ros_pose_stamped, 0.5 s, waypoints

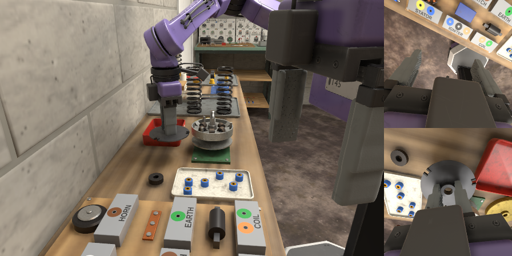R 537 -117 90, -1 0 -100, 13 -99 0, 26. L 451 329 241, 0 1 -100, 0 -100 -1, 94. Base. Camera 592 517 352, -16 -91 -38, -98 18 -1
right_pose: {position: {x: 0.5368, y: -0.1165, z: 0.0898}, orientation: {x: -0.998, y: -0.065, z: 0.005, w: 0.000}}
right_gripper: {position: 0.0255}
left_pose: {position: {x: 0.4511, y: 0.3289, z: 0.2408}, orientation: {x: -1.000, y: 0.001, z: -0.001, w: 0.003}}
left_gripper: {position: 0.0940}
base: {forward: 0.0000, left: 0.0000, turn_left: 0.000}

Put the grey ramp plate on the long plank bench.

right_pose: {position: {x: 0.5673, y: -0.1102, z: 0.0172}, orientation: {x: -0.998, y: -0.064, z: -0.001, w: 0.001}}
right_gripper: {position: 0.0004}
left_pose: {position: {x: 0.4511, y: 0.3291, z: 0.2407}, orientation: {x: -1.000, y: 0.001, z: 0.000, w: 0.002}}
